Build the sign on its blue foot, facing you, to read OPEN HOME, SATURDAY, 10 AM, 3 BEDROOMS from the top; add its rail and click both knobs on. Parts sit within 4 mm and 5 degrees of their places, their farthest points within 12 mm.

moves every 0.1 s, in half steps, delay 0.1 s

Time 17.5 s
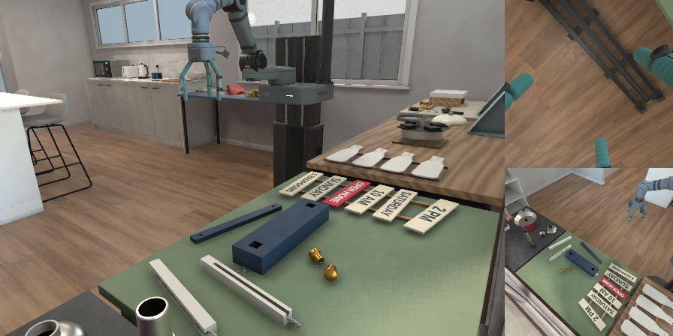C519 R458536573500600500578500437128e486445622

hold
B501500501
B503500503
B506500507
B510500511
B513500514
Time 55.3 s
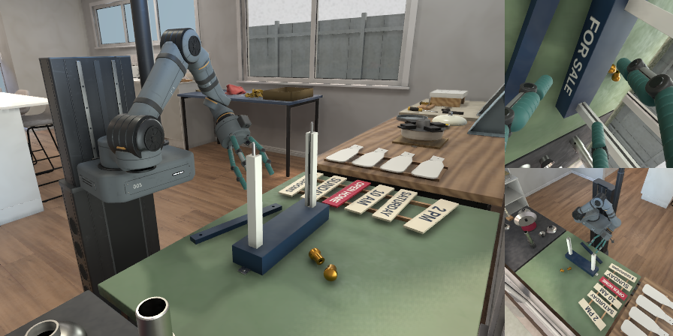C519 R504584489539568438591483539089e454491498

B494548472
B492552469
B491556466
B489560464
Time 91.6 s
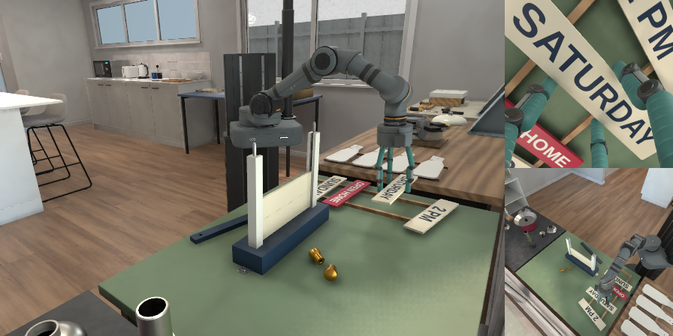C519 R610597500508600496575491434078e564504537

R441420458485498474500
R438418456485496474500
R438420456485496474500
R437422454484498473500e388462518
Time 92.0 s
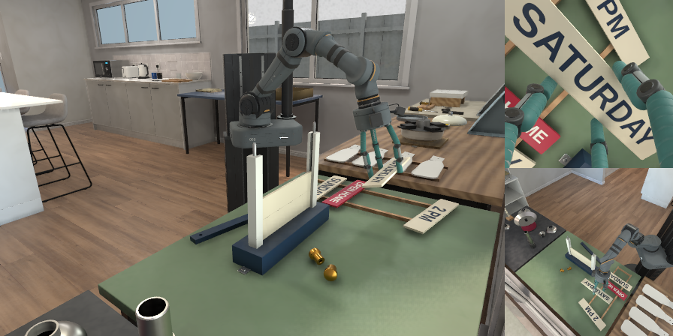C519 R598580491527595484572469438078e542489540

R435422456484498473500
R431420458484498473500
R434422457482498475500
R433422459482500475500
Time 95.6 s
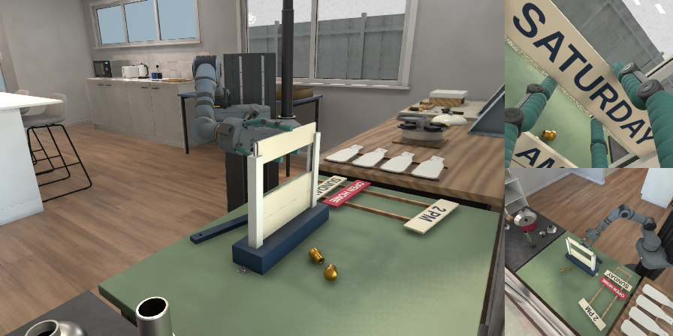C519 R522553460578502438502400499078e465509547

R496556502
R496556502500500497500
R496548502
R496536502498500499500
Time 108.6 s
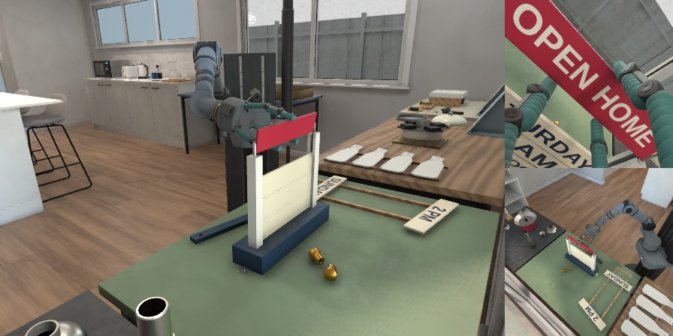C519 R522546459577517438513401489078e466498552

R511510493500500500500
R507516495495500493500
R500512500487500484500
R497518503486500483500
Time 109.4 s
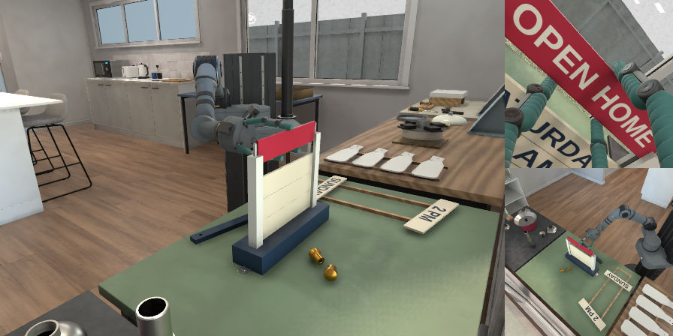C519 R522552459578502437501400499078e465509547

R495516503500500497510
R496508502498500499509
hold
hold
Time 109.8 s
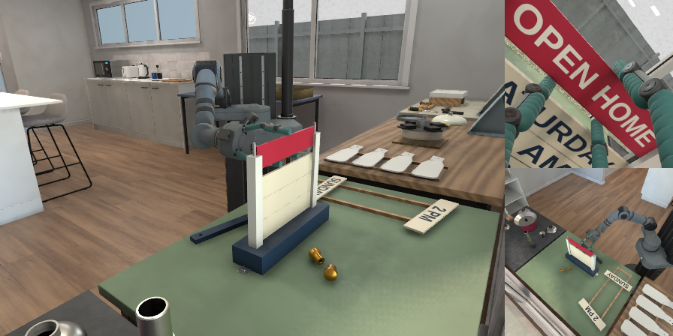C519 R522555459578500437500400500083e465513546

hold
R502500501505500504500
R500500500508500509500
R501498498513498516500
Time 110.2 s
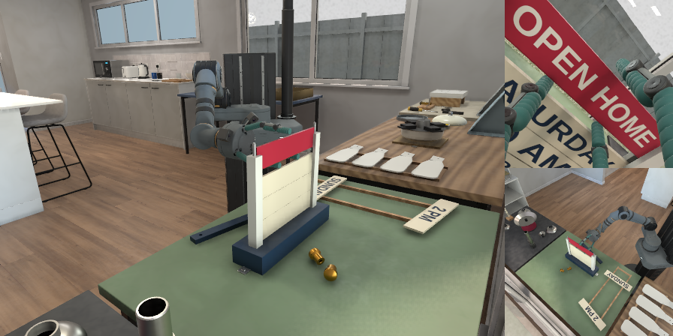C519 R522555459578501437501400499087e465512547

R503498497519498521500
R504498498522500527500
R504498498522500529500
R504498498522500529500
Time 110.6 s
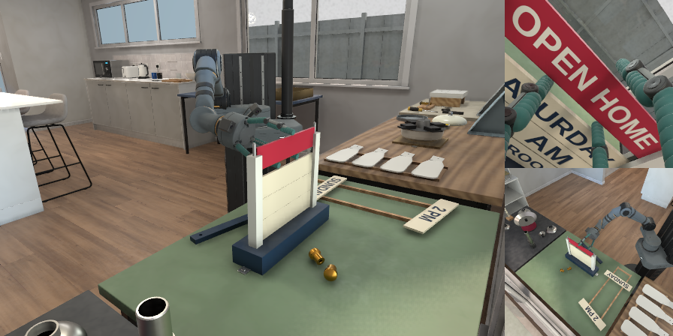C519 R522555459577520439516402487087e466502549

R503500497522500529500
R501500496521502525500
R501500496518502523500
R501502498514500517500
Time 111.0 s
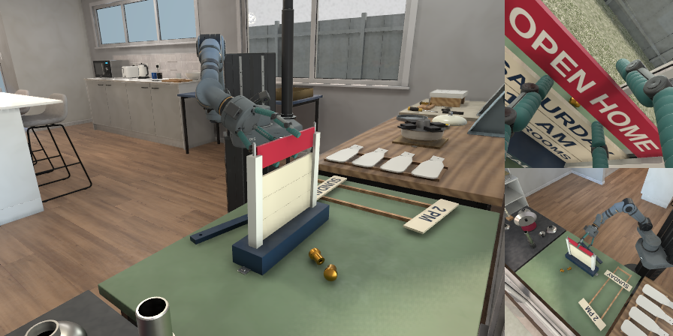C519 R523555459570545445535411472087e470491550

R499506502508500512500
R495512503
R492516506502500501500
R491516508
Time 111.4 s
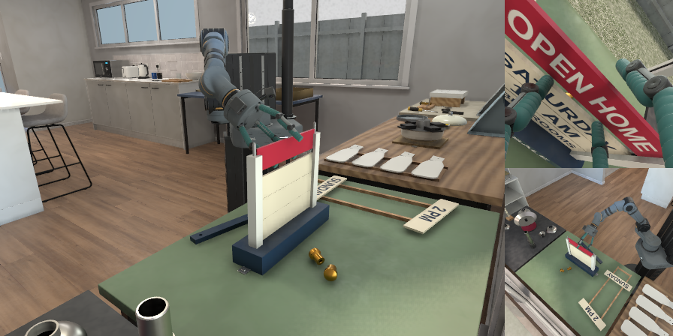C519 R523556459565555448543417466087e472488549

R493514505
R497510503
hold
hold
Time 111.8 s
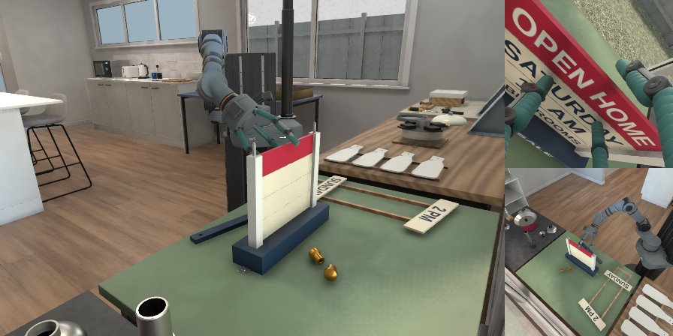C519 R521559460565556448543417465087e471489549

hold
R491488508
R481476516
R471464522
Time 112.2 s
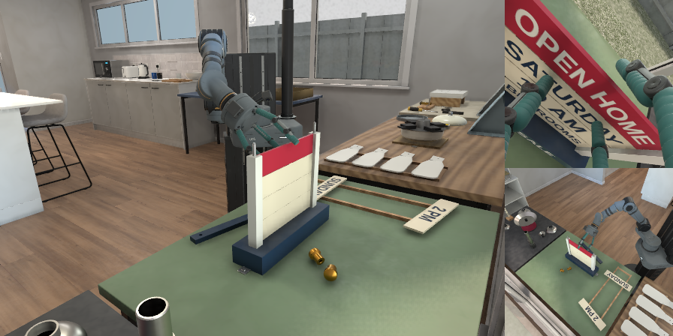C519 R520558461565556448543417465087e471488550

R465458526
R465458526
R470462527
R477470530503498503500
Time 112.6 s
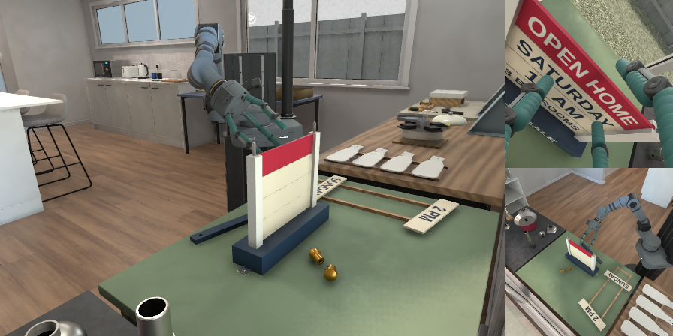C519 R513549466565556448543417465087e467484557

R485482540506498505476
R494494557514496509500
R501504577517494514500
R509518589521492518500
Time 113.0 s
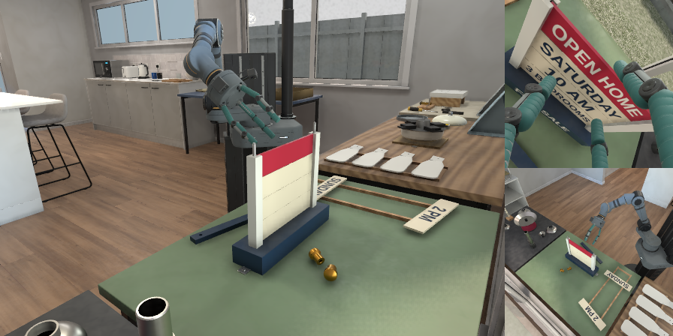C519 R510546477563562453548422461077e466479565

R517530595526492522500
R522542592526494525500
R527548583523494525500
R527550570519496524500
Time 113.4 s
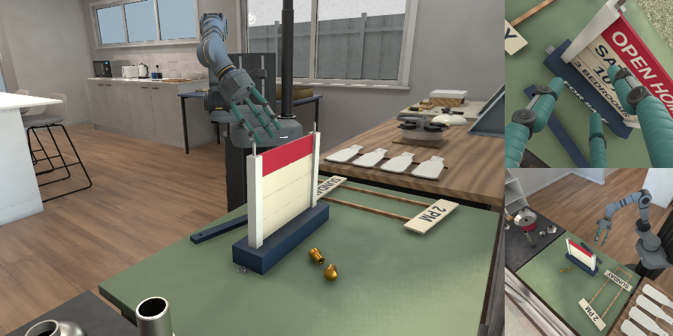C519 R514553496553578467561438451063e470474574

R525546555517498520500
R519536540512498513500
R512524526508498509500
R505512512503500505500
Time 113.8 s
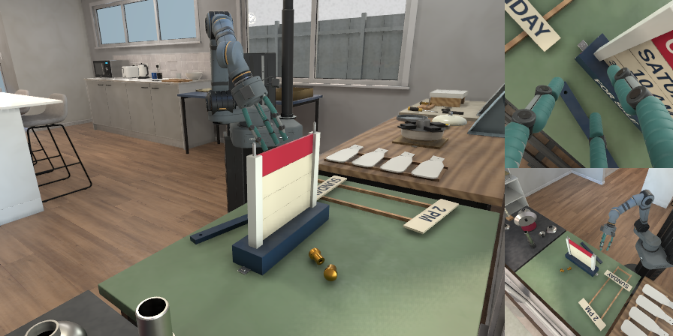C519 R518562507543587476569451446063e474472576

hold
hold
hold
B502498500
B508492500
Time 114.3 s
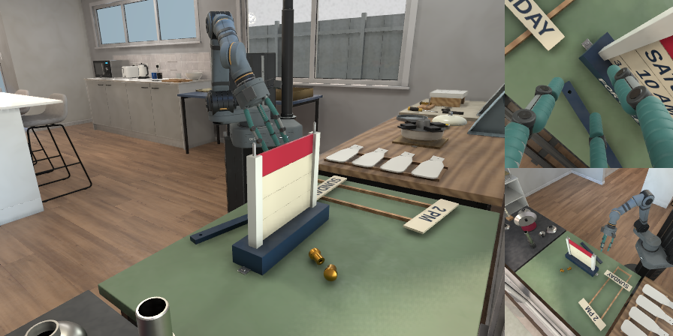C519 R519563508542588477569453446063e475472576

R498500499 B516483500
B524475499
B532468499
B538462499
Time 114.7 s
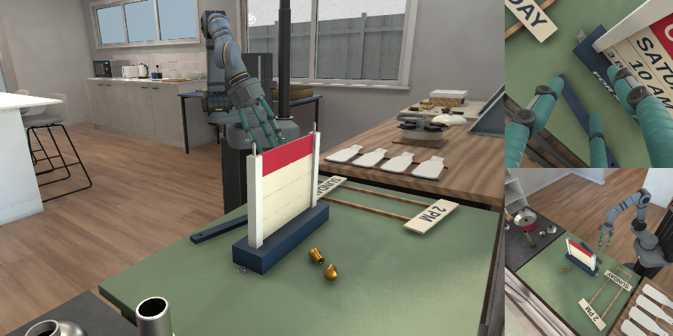C519 R513562501542588476569453446063e470472570

B542457499
B545454499
B547453499
B546454499
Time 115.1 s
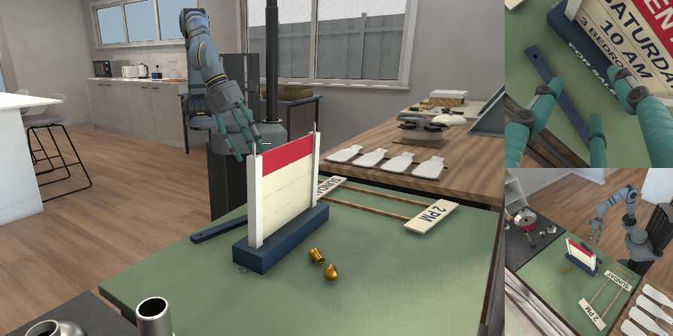C519 R497563482542588477569453445063e454472550

B543456498
B539460498
B535465499
B529472500
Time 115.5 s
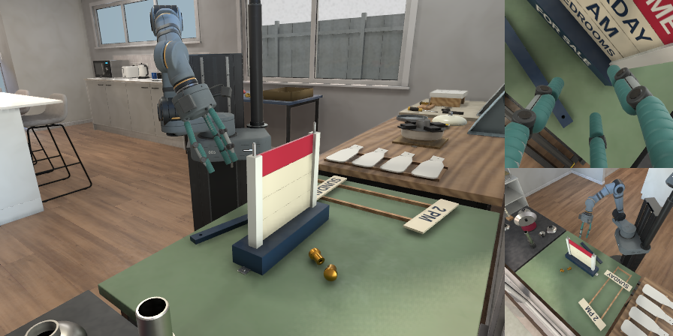C519 R479563460542588477569453445063e437472529

B521480500
B512488500
hold
hold
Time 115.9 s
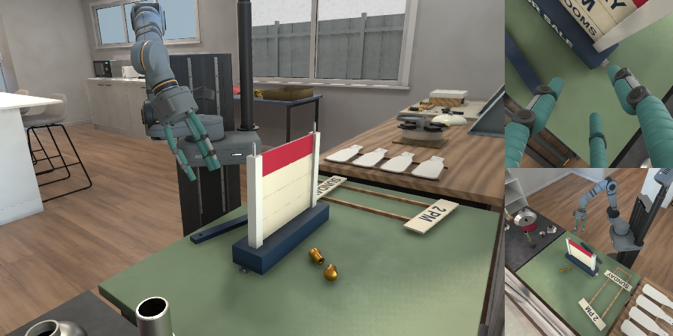C519 R471563449542588477569453445063e428472518

hold
hold
hold
hold
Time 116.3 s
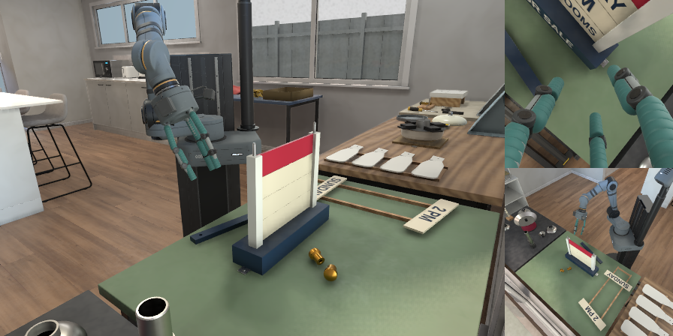C519 R471563450542588476569453445063e429472519

hold
R504508514505500504500
R508518531508500509500
R516530550511494515500
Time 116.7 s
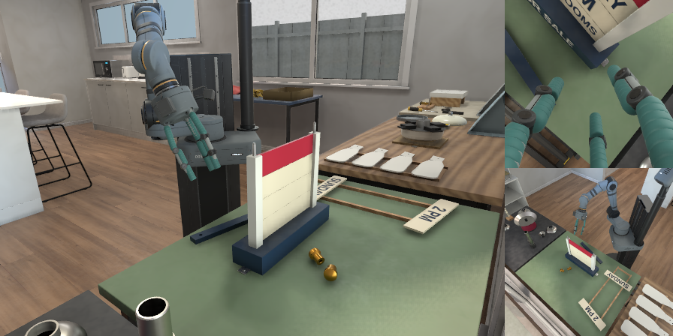C519 R471563451541589478569454445063e429472519

R521542565514490517500
R525556573516492524500
R528566576518498528500
R532572571518508528500
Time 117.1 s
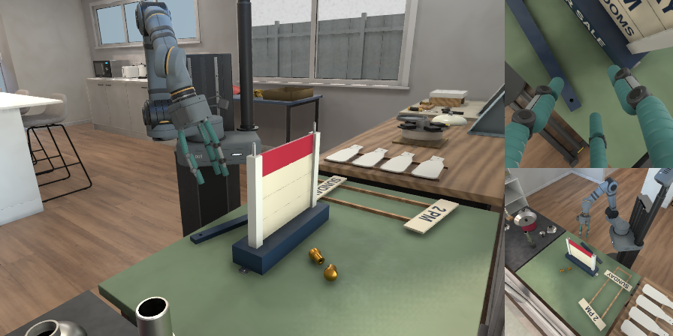C519 R475572464529595488577469444063e433472518

R534578565515516526500
R534582555510524522500
R535584548509528518500
R532578540507528514500
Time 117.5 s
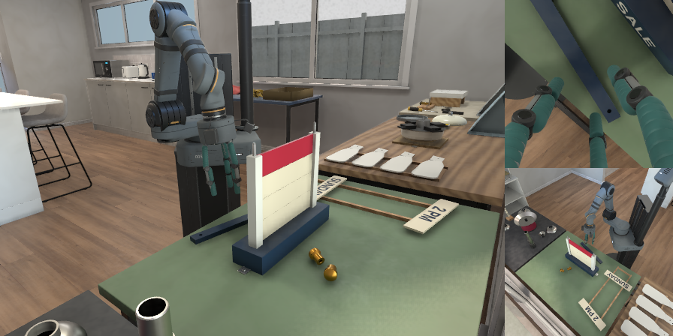C519 R483589477510599497575490434063e447473510

R524568531505524512500
R516550519502516507500e551528480
R508534509502508501500
R502516504
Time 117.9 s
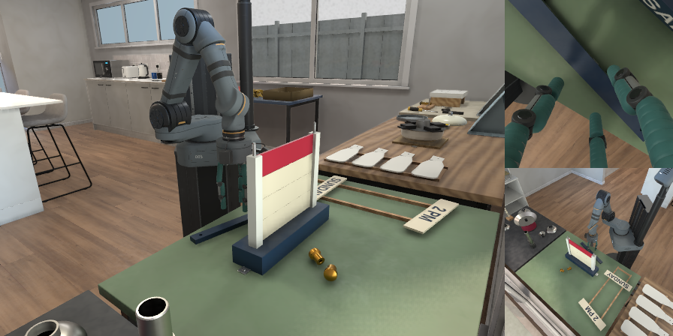C519 R488604484500600500563500423063e464479502

R500504500
hold
hold
R500512500
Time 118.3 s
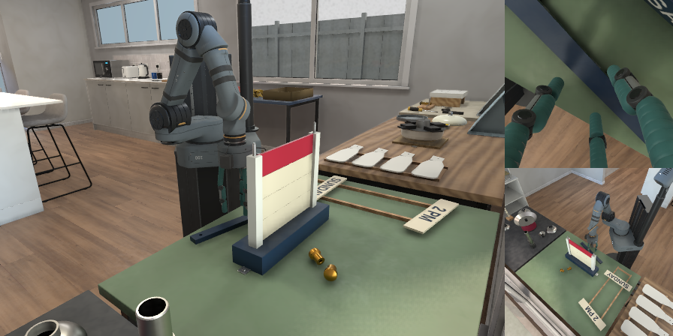C519 R488606484500600500562500422063e465481501

R498524499
R498530499499502502500
R498530499
R500528500500500500500
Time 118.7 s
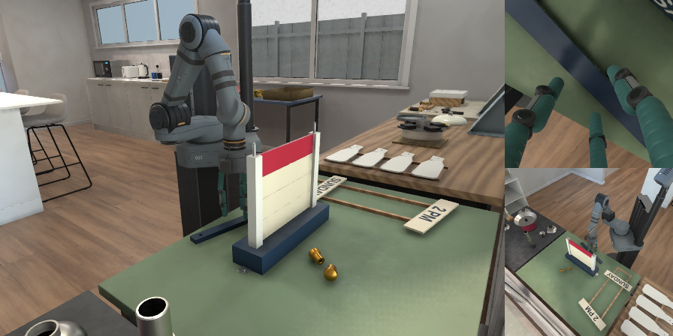C519 R488610484500600500562500421063e468483499

R500522500500500500460
R501514498500500500460
R501506498500500500460
R503502497500500500460
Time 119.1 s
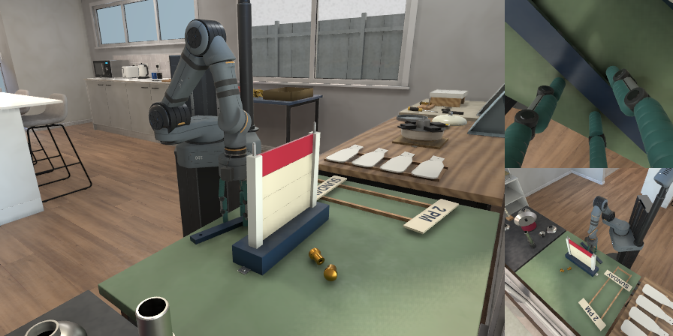C519 R488615484499600500562500421056e471486497

R501500498500500500460
R501500498500500500490
R500500500498500499490
R500500500500500500490
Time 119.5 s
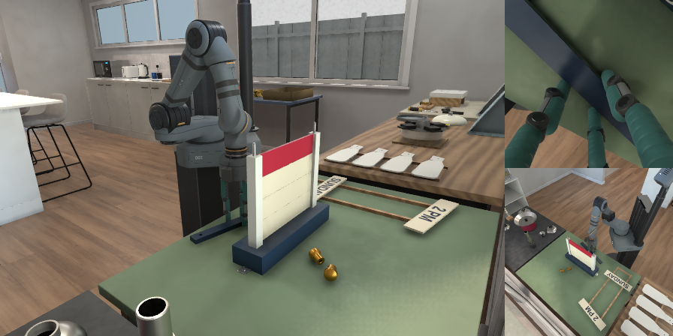C519 R489615484499600500562500421045e472487496

R500498500500500500500
R501490498
R500480500
R499468502
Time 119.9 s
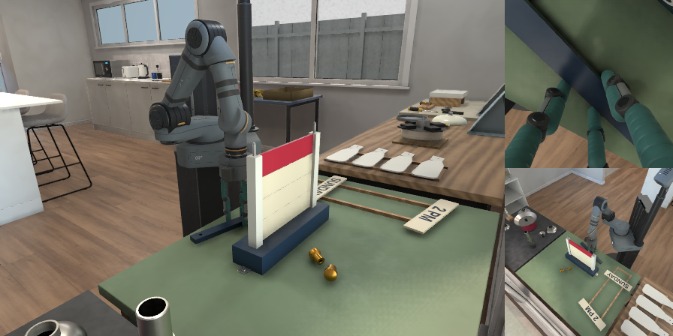C519 R489614484500600500562500421044e471486497

R500464500
R500470500
R500480500
R500490500
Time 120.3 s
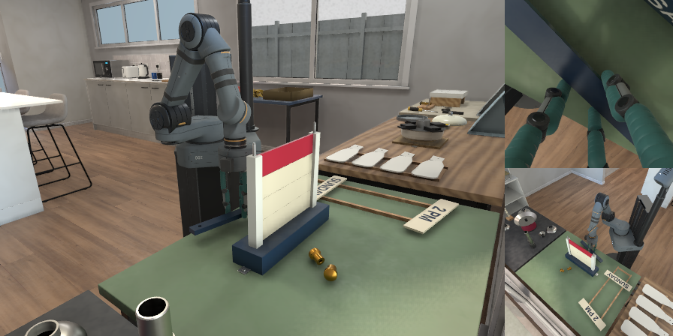C519 R489608484500600500562500421044e467482500

R500496500
hold
hold
R503482497
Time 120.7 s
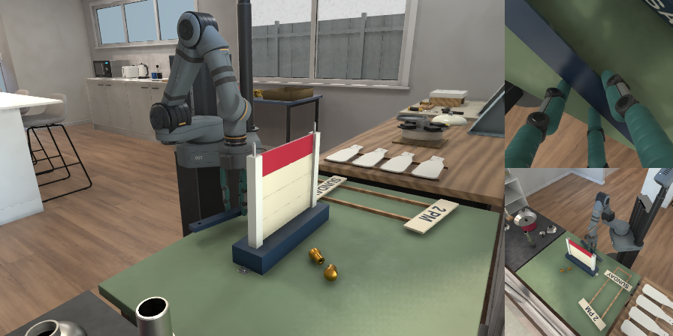C519 R489606484500600500562500421044e466481501

R507462495500498500500
R512440492502496501500
R517426489500492503500
R520418486500490503500
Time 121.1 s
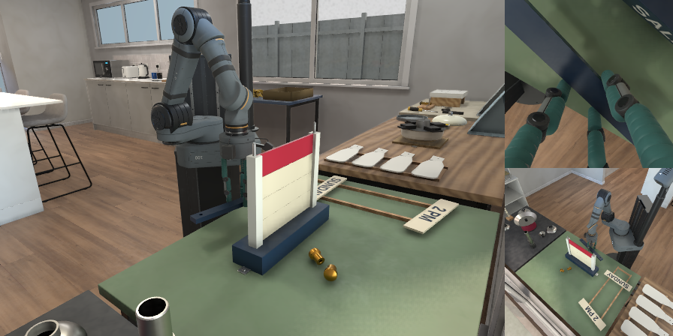C519 R490597482500600500563500423044e462478503

R521418484500488503500
R523422482502486501500
R525428482502486501500
R530422480502490501500
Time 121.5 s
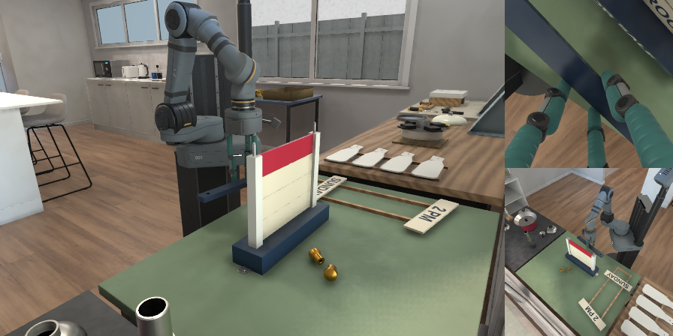C519 R495579479499600500570501429044e456474508

R534410479500492500500
R536404476500492500500
R536402476500494500500
R539402473500494500500
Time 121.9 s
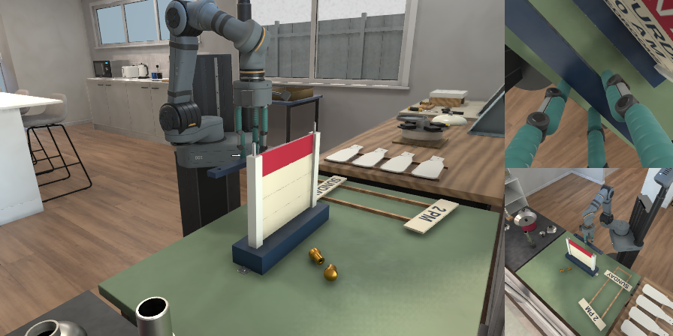C519 R502560474499600501575501433044e457473508

R539404473
R538416474499496502500
R536430476499496502500
R531452479
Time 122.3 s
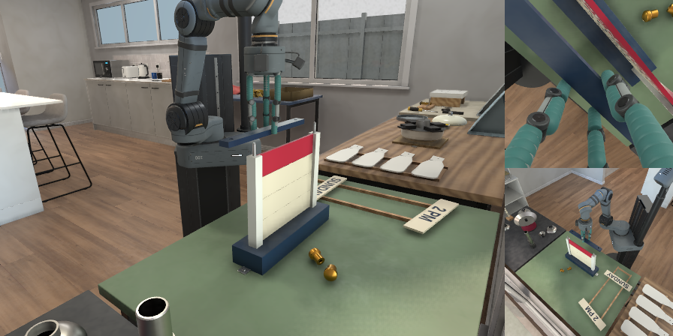C519 R510540469499600500577501436044e464473505

R523472482500498500500
R511490491
hold
R500500500
